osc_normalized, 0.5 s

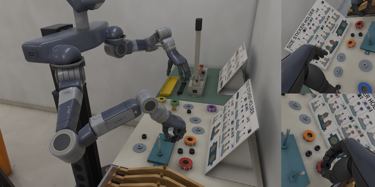R 496 -166 129, 0 1 -100, 78 63 1, 17, tips 15 29 124, 23 60 125, 6 61 125, -10 43 56, -22 41 51. L 435 170 259, 0 0 -100, -82 57 0, 96, tips 15 12 123, 21 -106 124, 4 -106 125, -13 -107 122, -28 -104 102. Base. Camera 637 -874 697, -32 83 -45, 94 34 -5

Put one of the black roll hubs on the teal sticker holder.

[-0.335, 0.037, 0.138, -0.010, 0.000, 0.012, 0.97, 0.000, 0.000, 0.000, 0.000, 0.000, 0.000, 0.000, 0.000, 0.000, 0.000, 0.000, 0.000, 0.000, 0.000, 0.000, 0.000, 0.000, 0.000, 0.000, 0.000, 0.000, -1.00, 0.000, 0.000, 0.000, 0.000, 0.000, 0.000, 0.000, 0.000, 0.000, 0.000, 0.000, 0.000, 0.000, 0.000, 0.000, 0.000, 0.000, 0.000]
